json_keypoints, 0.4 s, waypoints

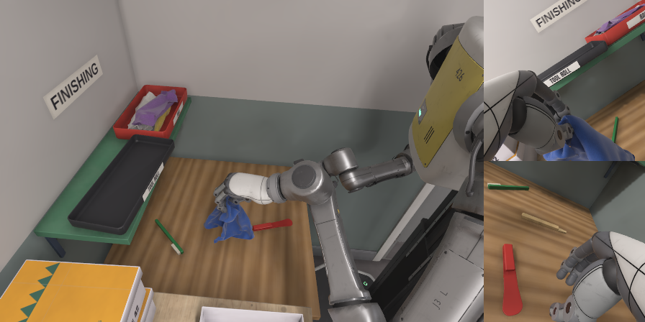R 376 -83 104, 8 11 -99, 99 -10 6, 34, tips 14 25 134, 25 76 136, 6 76 135, -11 77 132. L 524 213 332, 38 -4 -93, -92 -14 -37, 0, tips 19 -50 131, 24 -64 136, 6 -61 135, -12 -57 131. Base. Camera 363 647 885, 22 -71 -66, -94 -33 4
{"right": {"points": [367.3, -96.3, 222.8, 349.4, -80.4, 102.1, 403.4, -85.8, 105.6], "thumb": [14.4, 25.4, 134.2], "index": [25.0, 76.0, 135.6], "middle": [6.2, 76.0, 135.4], "ring": [-11.4, 76.7, 131.6]}, "left": {"points": [478.9, 217.2, 443.4, 514.9, 211.3, 328.6, 533.3, 214.0, 336.0], "thumb": [18.8, -50.1, 130.7], "index": [24.2, -64.2, 135.5], "middle": [6.1, -61.1, 134.5], "ring": [-11.5, -57.5, 131.4]}, "base": [0.0, 0.0, 0.000]}

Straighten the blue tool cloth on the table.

{"right": {"points": [367.2, -96.8, 222.8, 349.3, -80.7, 102.1, 403.2, -85.9, 105.6], "thumb": [14.5, 25.1, 134.2], "index": [25.0, 75.8, 135.6], "middle": [6.1, 76.0, 135.4], "ring": [-11.4, 76.4, 131.5]}, "left": {"points": [478.9, 217.0, 443.5, 514.9, 211.2, 328.7, 533.2, 214.0, 336.0], "thumb": [19.8, -66.9, 122.7], "index": [22.1, -47.1, 128.5], "middle": [5.9, -54.3, 131.5], "ring": [-11.5, -58.0, 131.3]}}
